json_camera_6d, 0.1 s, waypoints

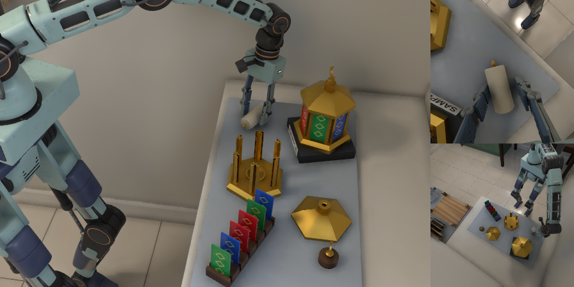R 111 -88 1545, -13 79 60, -76 -46 45, 53. Base. Camera 1073, 0 -71 -71
{"arm": {"position": [0.111, -0.088, 1.545], "rotation": [-0.635, 0.400, -0.661, -0.763, -0.463, 0.452], "gripper": 0.053}, "base": [0.000, 0.000, 0.000]}

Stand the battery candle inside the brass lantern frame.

{"arm": {"position": [0.109, -0.087, 1.543], "rotation": [-0.638, 0.422, -0.644, -0.763, -0.464, 0.451], "gripper": 0.053}, "base": [0.000, 0.000, 0.000]}
